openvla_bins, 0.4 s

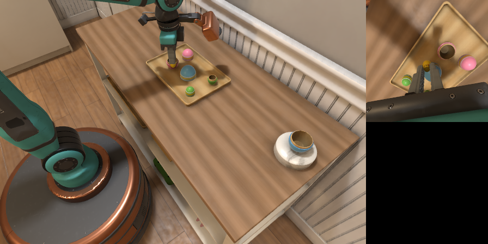R -37 -222 823, 5 60 80, 8 -80 59, 14. Camera 610, -5 -60 -80

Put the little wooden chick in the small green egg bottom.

194 141 112 128 128 128 0
